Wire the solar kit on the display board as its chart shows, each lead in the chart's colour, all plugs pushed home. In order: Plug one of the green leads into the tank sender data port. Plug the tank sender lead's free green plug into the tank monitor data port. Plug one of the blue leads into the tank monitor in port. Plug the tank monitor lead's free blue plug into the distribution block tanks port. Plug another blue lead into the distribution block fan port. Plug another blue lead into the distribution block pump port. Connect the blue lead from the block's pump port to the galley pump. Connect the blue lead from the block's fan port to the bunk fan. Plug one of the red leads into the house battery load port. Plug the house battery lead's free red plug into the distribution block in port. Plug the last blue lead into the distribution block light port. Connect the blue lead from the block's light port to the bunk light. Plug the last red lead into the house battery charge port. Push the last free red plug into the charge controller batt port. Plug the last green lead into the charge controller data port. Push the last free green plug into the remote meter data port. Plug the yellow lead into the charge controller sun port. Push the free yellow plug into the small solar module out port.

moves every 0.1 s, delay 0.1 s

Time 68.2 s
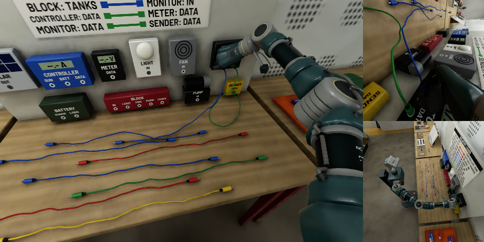C545 R548579421496566575405521476003t522534606i518558607m507545563r490543556l478542551e581551315 E488545

hold
R499502501500500500500
hold
hold
hold
hold
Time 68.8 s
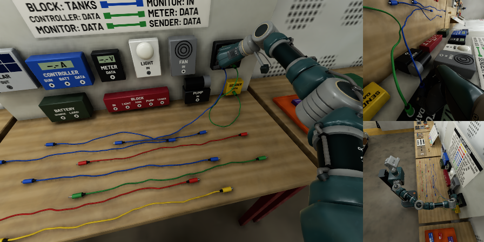C545 R548578421495565576405521476003t522534606i518558607m507545563r490543556l478542551e582551314 E488545

hold
R499502501t499512494i502488494
R499502500t500499500i500499500
R500502499i500501500
R500502498t500498500i500502500
R500501497t500497500i500503500
R499499495t500497501i499503500
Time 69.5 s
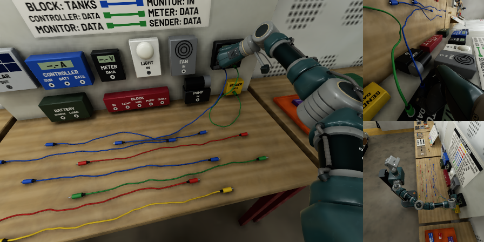C545 R549579420495565576405521476005t522532606i518559607m507545563r490543556l478542551e583551312 E488545

R497493486t498493501i499507500m500499504r500500503l500499503
R493487475500501500500t497496500m500499506r500499504
R486487466499502501500m500500506r500497505l501498506
R478491463497504503500t498500500i500502500m500500506r500498505
R474495467494508506500m500500505r500499505l500500503
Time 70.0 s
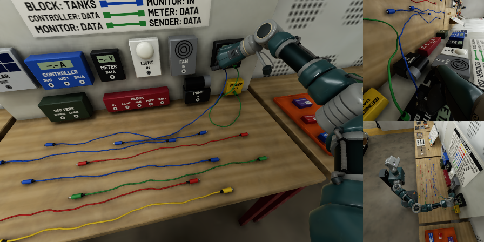C545 R546576411496566575405520478014t519526606i517567607m507544568r490541560l478540555e592551306 E488545

R474498473491511508500t499500500m500500504l500500502e510496491
R475500476490512509500t499500500r500500502l500500502e506495495
R475502477490512509500e506497494
R474502477490513510500r500500501
R474504476490513510500
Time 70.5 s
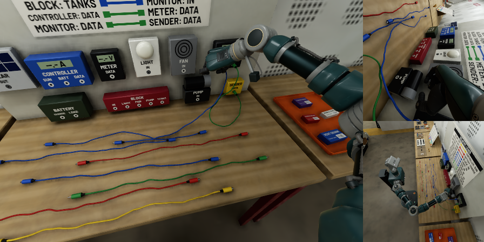C545 R533575397500576565400505495015t517526606i517568607m507544574r490540565l478539559e598548301 E488545

R474504477490513509500
R473505478490513509500
R472505478490513509500
R472506479490513509500
R473506480490513509500e496496503
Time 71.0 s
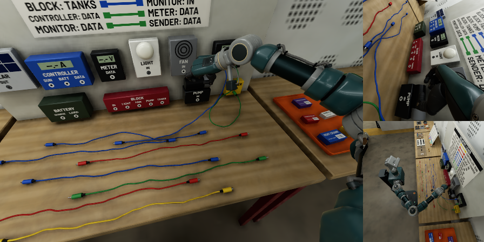C545 R519579385500587550403489519015t517526606i517568607m507544574r490540566l478540559e599548300 E488545

R472507480490512510500
R472507480490512509500
R472508481490513509500
R472509482491513509500
R471509482491513509500
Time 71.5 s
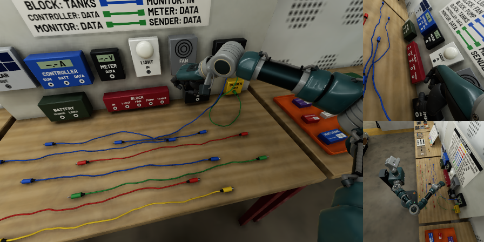C545 R506582375495593536411480542015t517526606i517568607m507544574r490540566l478540559e596546303 E488545

R472509482490513509500
R472510483490513509500
R472511484490513509500
R471510484490513509500
R471511484490513509500e484507511
